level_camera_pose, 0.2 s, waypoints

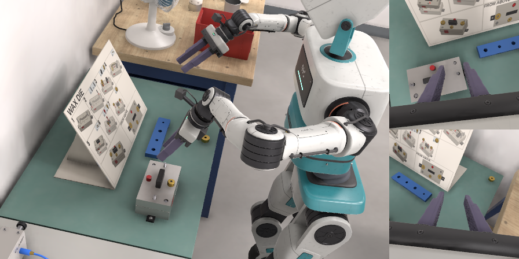R 81 975 1554, -73 64 -24, -31 0 95, 48. L 40 1021 1135, -46 88 13, 28 0 96, 45. Base. Camera 1150, 8 63 77, 99 -13 0
R520744638427564476469500595048 L510755534454588513528500596045 B500500500

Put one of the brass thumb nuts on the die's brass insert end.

L517755545464592513536501593050
